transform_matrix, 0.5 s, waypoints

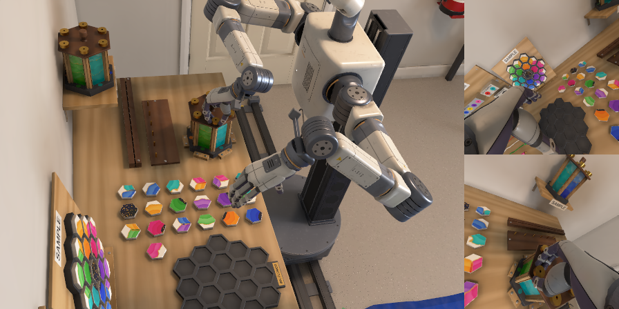R 441 99 163, 0 0 -100, 81 -58 0, 19, tips 16 29 124, 24 63 125, 6 64 125, -10 43 56, -22 41 51. L 429 499 307, 0 0 -100, -100 0 0, 96, tips 15 12 123, 21 -106 124, 4 -106 125, -13 -107 122, -28 -104 102. Base. Camera 723 1140 1197, -22 -64 -74, -97 21 11
right matrix: 0.585 0.811 -0.002 0.441 0.811 -0.585 0.005 0.099 0.002 -0.004 -1.000 0.163; gripper: 0.019; thumb: 0.016 0.029 0.124; index: 0.024 0.063 0.125; middle: 0.006 0.064 0.125; ring: -0.010 0.043 0.056; little: -0.022 0.041 0.051
left matrix: 0.000 -1.000 -0.001 0.429 -1.000 0.000 0.000 0.499 0.000 0.001 -1.000 0.307; gripper: 0.096; thumb: 0.015 0.012 0.123; index: 0.021 -0.106 0.124; middle: 0.004 -0.106 0.125; ring: -0.013 -0.107 0.122; little: -0.028 -0.104 0.102
base: 0.000 0.000 0.000

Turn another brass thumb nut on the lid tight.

right matrix: 0.729 0.684 -0.001 0.440 0.684 -0.729 0.005 0.098 0.002 -0.005 -1.000 0.163; gripper: 0.035; thumb: 0.015 0.022 0.124; index: 0.023 0.074 0.125; middle: 0.006 0.072 0.125; ring: -0.010 0.041 0.062; little: -0.022 0.040 0.054
left matrix: 0.000 -1.000 0.000 0.429 -1.000 0.000 0.000 0.499 0.000 0.000 -1.000 0.308
